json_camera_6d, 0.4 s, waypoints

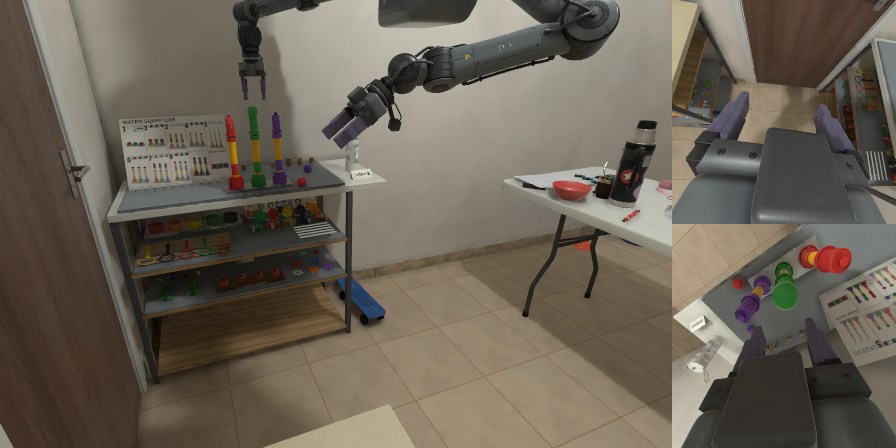R -315 -496 1436, 0 91 41, -100 2 -5, 58. L -3 -202 849, -75 66 6, -27 -39 88, 94. Base. Camera 1326, 0 -91 -41
{"right": {"position": [-0.315, -0.496, 1.436], "rotation": [0.055, 0.412, -0.910, -0.998, 0.024, -0.049], "gripper": 0.058}, "left": {"position": [-0.003, -0.202, 0.849], "rotation": [-0.602, -0.642, -0.475, -0.274, -0.393, 0.878], "gripper": 0.094}, "base": [0.000, 0.000, 0.000]}

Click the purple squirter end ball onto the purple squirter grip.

{"right": {"position": [-0.263, -0.441, 1.577], "rotation": [0.055, 0.413, -0.909, -0.999, 0.024, -0.049], "gripper": 0.058}, "left": {"position": [-0.003, -0.202, 0.849], "rotation": [-0.602, -0.642, -0.475, -0.274, -0.393, 0.878], "gripper": 0.094}, "base": [0.000, 0.000, 0.000]}
